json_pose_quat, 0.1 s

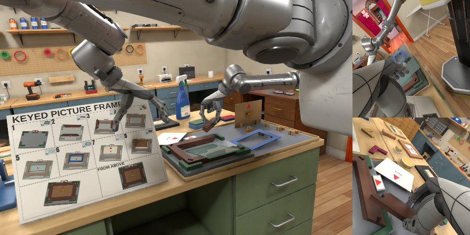R 665 -39 953, 1 0 -100, 83 56 1, 24, tips 15 30 134, 26 70 135, 6 70 135, -11 46 60. L 447 365 1068, 0 0 -100, 5 100 0, 104, tips 7 24 126, 25 -126 126, 7 -127 126, -11 -127 123. Base. Camera -189 577 1266, 86 -44 -26, -47 -88 -7
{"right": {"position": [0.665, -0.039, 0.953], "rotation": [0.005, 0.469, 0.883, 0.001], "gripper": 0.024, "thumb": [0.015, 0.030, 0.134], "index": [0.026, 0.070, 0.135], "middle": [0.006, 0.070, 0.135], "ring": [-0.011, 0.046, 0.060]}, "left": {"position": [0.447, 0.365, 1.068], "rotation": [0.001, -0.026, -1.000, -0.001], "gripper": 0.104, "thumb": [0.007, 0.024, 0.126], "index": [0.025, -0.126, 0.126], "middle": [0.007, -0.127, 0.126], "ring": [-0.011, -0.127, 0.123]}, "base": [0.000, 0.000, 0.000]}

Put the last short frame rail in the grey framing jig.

{"right": {"position": [0.641, -0.034, 0.955], "rotation": [0.001, 0.394, 0.919, 0.001], "gripper": 0.009, "thumb": [0.017, 0.060, 0.123], "index": [0.023, 0.054, 0.130], "middle": [0.006, 0.056, 0.129]}, "left": {"gripper": 0.103, "thumb": [0.007, 0.025, 0.126], "ring": [-0.011, -0.128, 0.122]}}
